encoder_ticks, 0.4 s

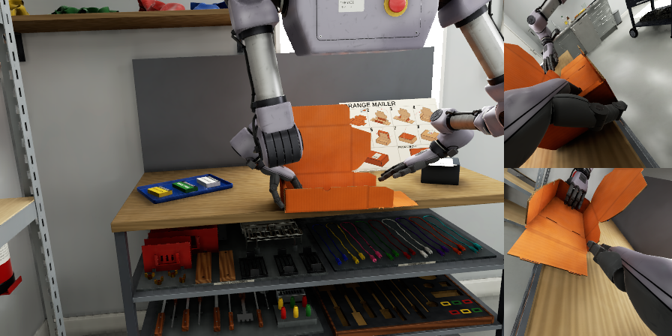R joints -16 32 101 70 -63 -69, 335 -319 814, 4 9 -100, 46 88 10, 27, tips 56 104 74, 30 143 97, 5 150 106, -20 145 97, -44 122 85. L joints -11 -9 106 32 -97 -92, 292 109 813, 0 -6 -100, 6 100 -6, 29, tips 77 -30 107, 23 -74 123, 5 -73 123, -14 -85 122, -39 -99 105. Torso joints 566. Base. Camera -893 311 1214, 97 -8 -23, -10 -99 -4
1864,2407,3199,2842,1329,1266,27,56,104,74,30,143,97,5,150,106,-20,145,97,-44,122,85,1918,1944,3251,2410,945,1005,29,77,-30,107,23,-74,123,5,-73,123,-14,-85,122,-39,-99,105,566,0,0,2048

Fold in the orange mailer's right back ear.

1863,2319,3226,2750,1296,1276,27,55,105,74,30,143,98,5,153,102,-20,145,98,-44,122,86,1914,1932,3231,2378,970,989,31,76,-30,107,24,-77,125,5,-75,124,-14,-85,122,-40,-102,103,565,0,0,2048
